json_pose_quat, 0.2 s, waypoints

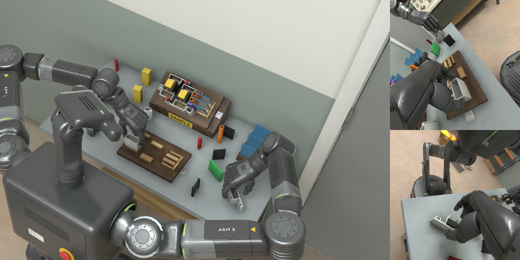R 388 -324 62, 0 0 -100, -70 71 0, 32, tips 15 14 125, 15 79 125, 6 44 75, -10 40 66, -21 39 60. L 388 59 69, 0 0 -100, 0 100 0, 29, tips 15 -15 124, 15 -74 126, 6 -45 63, -10 -42 56, -22 -41 51. Base. Camera -345 -509 1277, 57 27 -78, 50 -86 7
{"right": {"position": [0.388, -0.324, 0.062], "rotation": [0.003, 0.381, -0.925, 0.001], "gripper": 0.032, "thumb": [0.015, 0.014, 0.125], "index": [0.015, 0.079, 0.125], "middle": [0.006, 0.044, 0.075], "ring": [-0.010, 0.040, 0.066], "little": [-0.021, 0.039, 0.060]}, "left": {"position": [0.388, 0.059, 0.069], "rotation": [0.001, 0.000, 1.000, -0.002], "gripper": 0.029, "thumb": [0.015, -0.015, 0.124], "index": [0.015, -0.074, 0.126], "middle": [0.006, -0.045, 0.063], "ring": [-0.010, -0.042, 0.056], "little": [-0.022, -0.041, 0.051]}, "base": [0.000, 0.000, 0.000]}

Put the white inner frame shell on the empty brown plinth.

{"right": {"index": [0.015, 0.080, 0.126], "ring": [-0.011, 0.040, 0.066]}, "left": {"position": [0.388, 0.059, 0.064], "rotation": [0.001, 0.004, 1.000, -0.002], "gripper": 0.014, "thumb": [0.015, -0.038, 0.119], "index": [0.017, -0.052, 0.120], "ring": [-0.011, -0.042, 0.056], "little": [-0.021, -0.041, 0.051]}}
